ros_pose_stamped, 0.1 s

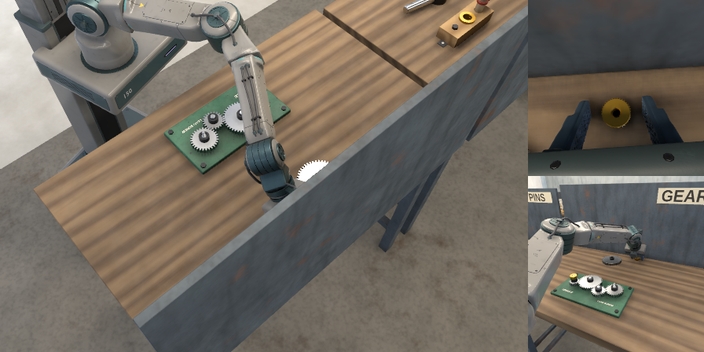R 821 -192 18, 58 -15 -80, -26 -97 -1, 55. Camera 1015 -685 1132, -27 44 -85, 85 53 0
pose: {position: {x: 0.8210, y: -0.1919, z: 0.0178}, orientation: {x: 0.940, y: -0.124, z: 0.316, w: 0.038}}
gripper: {position: 0.0552}

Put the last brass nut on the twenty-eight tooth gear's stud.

pose: {position: {x: 0.8212, y: -0.1917, z: 0.0186}, orientation: {x: 0.940, y: -0.124, z: 0.316, w: 0.038}}
gripper: {position: 0.0153}
